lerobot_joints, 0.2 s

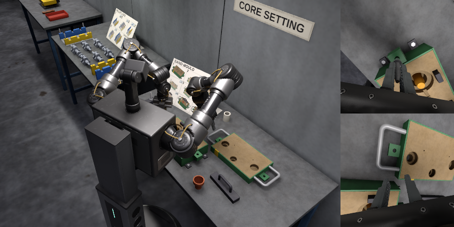R joints 119 7 -125 115 -72 16 3, 460 -186 135, 4 -36 -93, 11 -93 36, 32. L joints 110 16 -110 124 -68 9 42, 414 118 122, 0 0 -100, 43 -90 0, 11. Torso joints 735. Base. Camera -667 -737 1269, 62 46 -64, 59 -81 -1
{"right_j1.pos": 118.7, "right_j2.pos": 6.5, "right_j3.pos": -125.2, "right_j4.pos": 115.5, "right_j5.pos": -71.9, "right_j6.pos": 15.6, "right_j7.pos": 2.7, "right_grip.pos": 29, "left_j1.pos": 110.4, "left_j2.pos": 16.4, "left_j3.pos": -109.9, "left_j4.pos": 124.3, "left_j5.pos": -67.7, "left_j6.pos": 8.8, "left_j7.pos": 41.6, "left_grip.pos": 10, "t1.pos": 734.9, "forward.pos": 0.0, "left.pos": 0.0, "turn_left.pos": 0.0}

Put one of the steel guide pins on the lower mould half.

{"right_j1.pos": 118.7, "right_j2.pos": 6.5, "right_j3.pos": -125.2, "right_j4.pos": 115.4, "right_j5.pos": -71.9, "right_j6.pos": 15.6, "right_j7.pos": 2.7, "right_grip.pos": 29, "left_j1.pos": 109.7, "left_j2.pos": 16.2, "left_j3.pos": -110.2, "left_j4.pos": 124.3, "left_j5.pos": -67.6, "left_j6.pos": 8.0, "left_j7.pos": 41.6, "left_grip.pos": 0, "t1.pos": 734.9, "forward.pos": -0.2, "left.pos": 0.0, "turn_left.pos": 0.0}
